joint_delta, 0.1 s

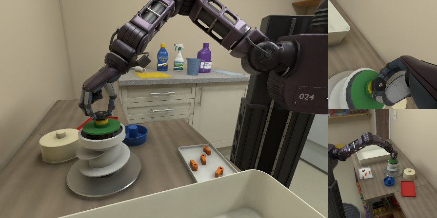R joints 14 130 -53 104 91 -23 53, 315 -584 979, -1 0 -100, 70 -72 0, 25, tips 14 20 104, 19 58 106, 5 58 105, -8 34 48, -18 34 43. Torso joints 609. Base. Camera 680 -360 1139, -93 -16 -34, -18 98 4

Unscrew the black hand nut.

R686428441443671433086485t498521493i499487497m500489496r500500500l500501500 B500500500
